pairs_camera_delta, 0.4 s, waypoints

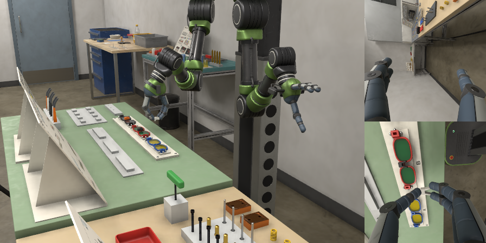R -106 -23 1610, 2 95 31, 91 -15 40, 16, tips 0 -16 145, 12 16 146, -12 16 146. L 396 -39 1257, 23 57 -79, -6 82 57, 126, tips 0 75 145, 12 -74 147, -12 -74 147. Base. Camera 1429, -2 -95 -30

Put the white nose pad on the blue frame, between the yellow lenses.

R: position x=+4 y=+49 z=-98 rotation rx=-0.6 ry=+0.0 rz=+0.1 grip=-15 thumb thumb_x=+0 thumb_y=+10 thumb_z=-3 index index_x=+0 index_y=-8 index_z=-3 middle middle_x=+0 middle_y=-8 middle_z=-3 | L: position x=+0 y=+0 z=+0 index index_x=+0 index_y=+0 index_z=+0 middle middle_x=+0 middle_y=+0 middle_z=+0 | base forward=+0 left=+0 turn_left=+0.0
